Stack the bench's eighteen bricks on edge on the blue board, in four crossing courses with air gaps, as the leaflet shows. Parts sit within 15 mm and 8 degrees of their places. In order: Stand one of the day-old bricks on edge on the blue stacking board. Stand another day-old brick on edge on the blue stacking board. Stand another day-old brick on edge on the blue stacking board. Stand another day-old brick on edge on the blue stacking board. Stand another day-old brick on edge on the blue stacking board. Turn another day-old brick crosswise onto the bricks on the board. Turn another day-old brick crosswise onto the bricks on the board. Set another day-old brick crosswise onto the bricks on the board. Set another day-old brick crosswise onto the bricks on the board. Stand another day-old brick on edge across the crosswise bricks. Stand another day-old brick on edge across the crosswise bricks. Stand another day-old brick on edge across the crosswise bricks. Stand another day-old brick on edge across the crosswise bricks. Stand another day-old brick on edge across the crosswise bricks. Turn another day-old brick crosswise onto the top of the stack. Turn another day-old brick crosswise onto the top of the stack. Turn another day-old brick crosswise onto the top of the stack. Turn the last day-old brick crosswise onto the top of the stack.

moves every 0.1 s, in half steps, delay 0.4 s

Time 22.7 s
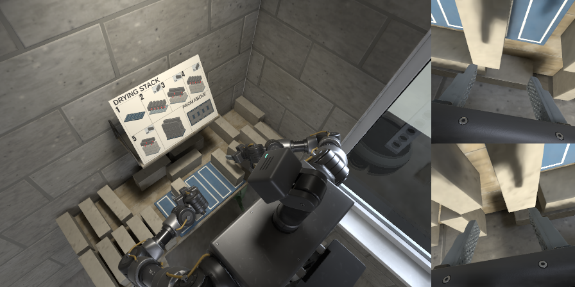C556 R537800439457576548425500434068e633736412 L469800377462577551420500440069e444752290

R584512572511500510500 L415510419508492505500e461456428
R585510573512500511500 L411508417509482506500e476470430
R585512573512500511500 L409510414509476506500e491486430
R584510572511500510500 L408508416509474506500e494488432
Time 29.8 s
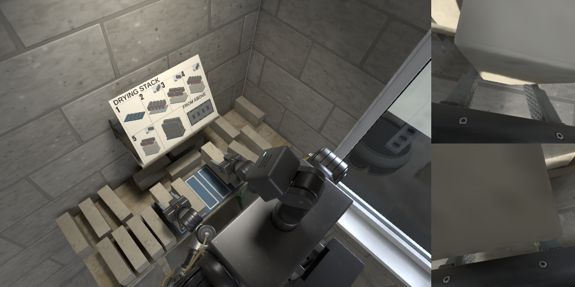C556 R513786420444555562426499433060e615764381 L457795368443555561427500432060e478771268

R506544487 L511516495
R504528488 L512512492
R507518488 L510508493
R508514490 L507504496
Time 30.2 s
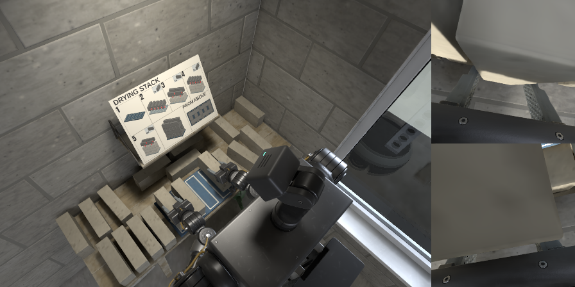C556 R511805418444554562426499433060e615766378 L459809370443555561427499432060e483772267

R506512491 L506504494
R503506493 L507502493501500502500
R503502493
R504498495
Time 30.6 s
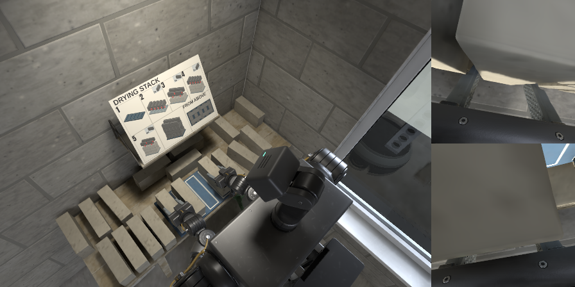C556 R511814417444555562426500433060e614767376 L459814370443555561426499432060e483772266

hold
hold
R502506499500500500510 L507512496500500500514
hold
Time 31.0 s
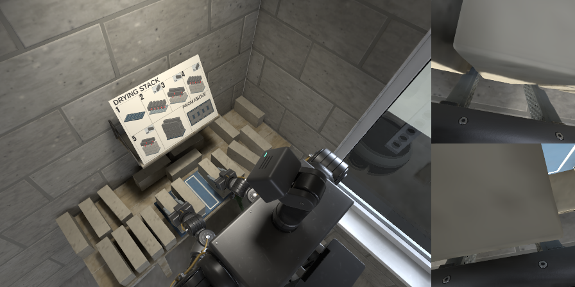C556 R511818417443554563426500433060e613767375 L459814370443554562426499432060e484772267

hold
L500506500499500498500
hold
L499500498
hold
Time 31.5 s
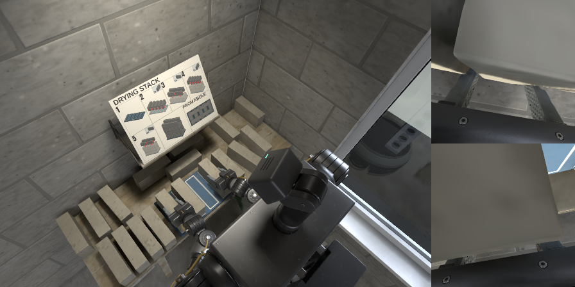C556 R511818417443554563426500433060e613767375 L460815370443554562426499432070e484772267

hold
R502492499 L498490501
R500472500e505494511 L497470502
R499450503e508492516 L492450503
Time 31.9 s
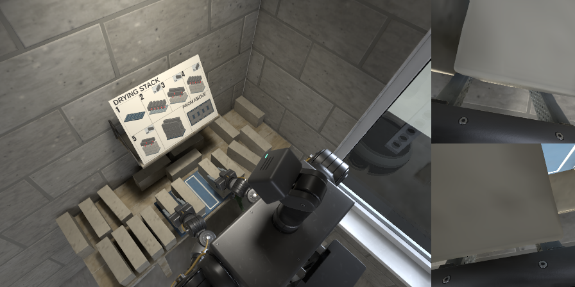C556 R511818417444554563426500433065e613767375 L460816370443554562426500432074e484772267

R499434503e508492516 L489438502
R503430512 L475442497499502498500
R505432530499500498500 L451454494496506498500e440490484
R511446557496500498500 L422472490495514496500
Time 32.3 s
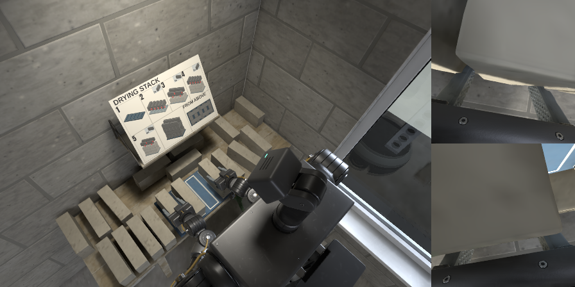C556 R511816417443554562426500433070e613767376 L459814370443554562426500432074e484772267

R512470581494500494500 L401492490495520496500
R516492599493502493500 L390506488491518494500
R520506608492502491500 L387512483490512492500
R524512611490504492500 L385512481490506492500
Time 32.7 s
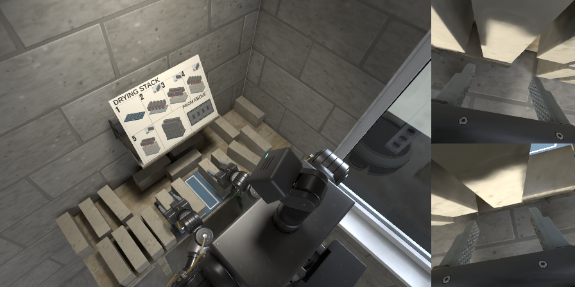C556 R512805419444554562426500433070e615765380 L456804370444555562426500433074e478771265

R526514614488508493500 L385514481489504490500
R523514614487510491500 L384514482489502490500
R522514612486508490500e477472548 L385516481489500490500e445468507
R521514610488502489500e471470552 L383514480487494491500
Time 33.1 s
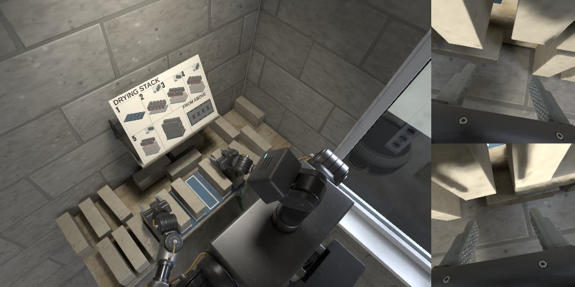C556 R514800435446559561425500434070e619757394 L437802368453560565419499442074e457764256

R521514610489494490500 L383512480487486491500
R520514608489490490500 L385512481489482490500
R522516607487492491500 L388512482490486492500
R520518601490494492500 L391510482491490494500
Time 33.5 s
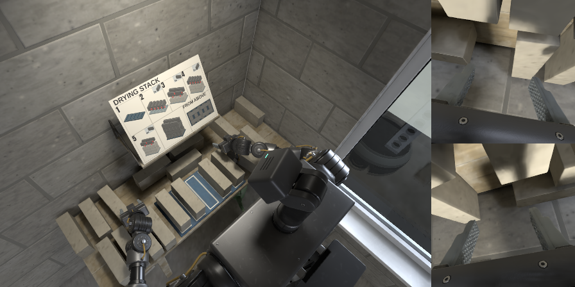C556 R519803461454567558421500438070e617752404 L411806363458568560418499443074e446758254

R515518590491498494500 L404510484494494494500
R512514571 L426508488494496494500
R510510553498500497500 L444504491
R510508534 L466502496
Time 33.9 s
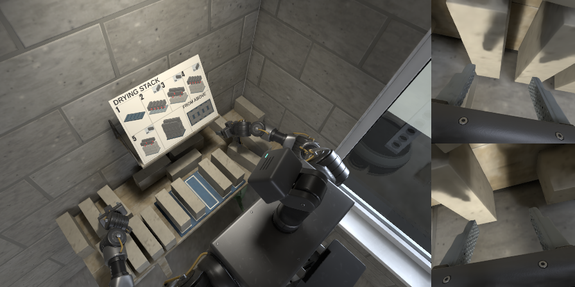C556 R523806483456574551424500435070e609745414 L387808360456574551424499435074e438753261

R504502517499500498500 L483500496
hold
hold
hold
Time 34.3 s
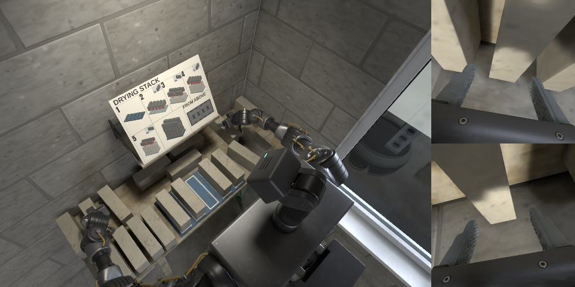C556 R525809497457577548425499434070e598740421 L372810357457578547426500433074e432748268

L502524499
L502550499501502497500
L503562501
L498556501500500500500
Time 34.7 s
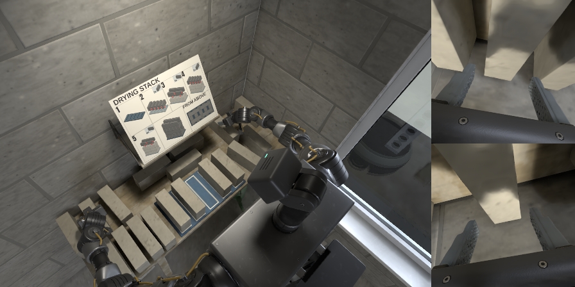C556 R526810500458578547425500434070e596739422 L369810357457578546426499433074e432747269

L501542502
L502526499
L502512499
hold
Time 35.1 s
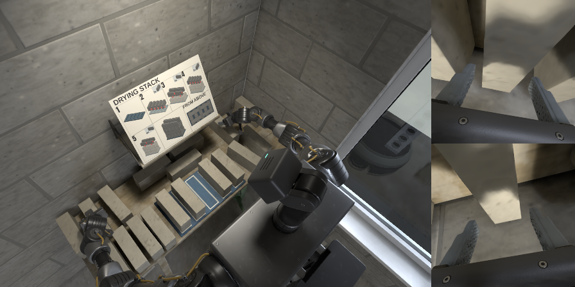C556 R526810500458578547425500434070e596739422 L369818357459578547425500434074e433748272

hold
hold
L499500498500500500460
L500500500500500500460
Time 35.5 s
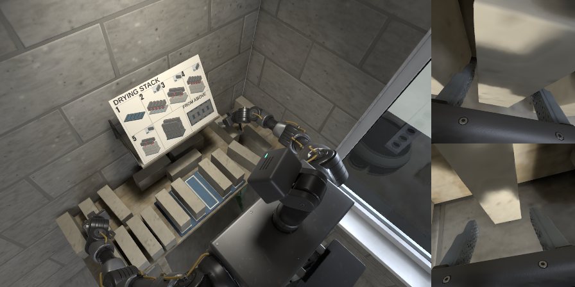C556 R526810500458578547425500434070e596739422 L369824357458578547425500433074e435749276

L500500500500500500460
L501500502500500500460
L501498502500500500490
L501498502500500500490
L501490502500500500490
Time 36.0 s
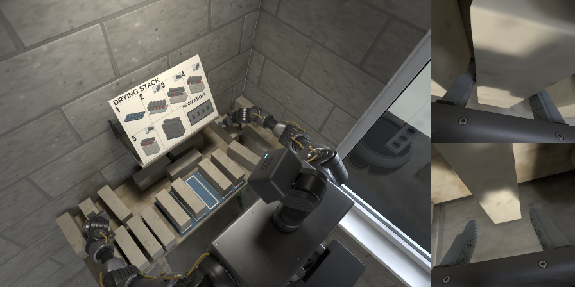C556 R526810500458578547425500434070e596739422 L369824357458578547426500433060e434749276

L501476502
L501450502
L502416503
L502380506e475482457
L505352504
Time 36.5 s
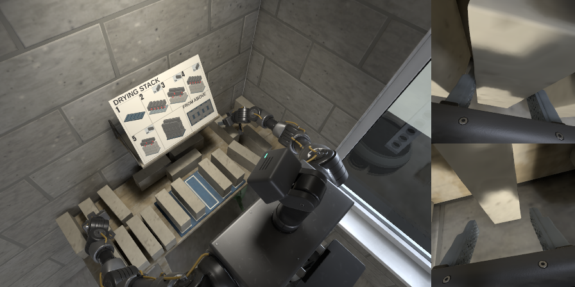C556 R526810500458578547425500434070e596739422 L369824357458578547426500433060e434749276

L509354503
L511366510
L529396515
L551416524
